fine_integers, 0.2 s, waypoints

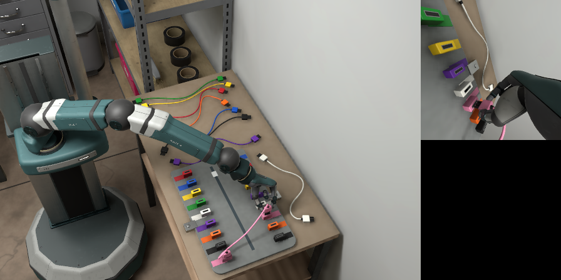R 564 631 71, 56 -3 -83, -2 100 -5, 11, tips 16 28 124, 16 64 125, 7 45 62. Base. Camera 1297 135 1434, -60 24 -76, 37 93 0
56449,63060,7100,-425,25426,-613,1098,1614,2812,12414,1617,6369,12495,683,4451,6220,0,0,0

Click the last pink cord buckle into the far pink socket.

56415,62991,6774,-425,25428,-611,0,1751,4260,11997,1809,4914,11998,684,4455,6213,-11,0,-3
